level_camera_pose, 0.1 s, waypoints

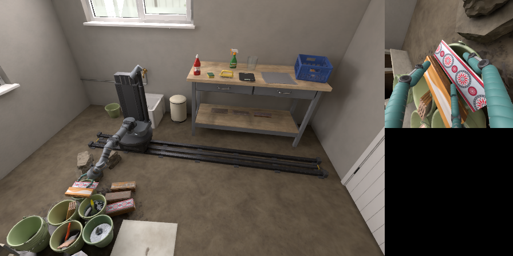R -1018 1477 1077, -71 70 -9, 14 26 96, 98. Base. Camera 1704, 0 61 79, 100 0 0
R245869519429570491514526596098 B500500500

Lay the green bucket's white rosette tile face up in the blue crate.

R245870519430570491514526595098
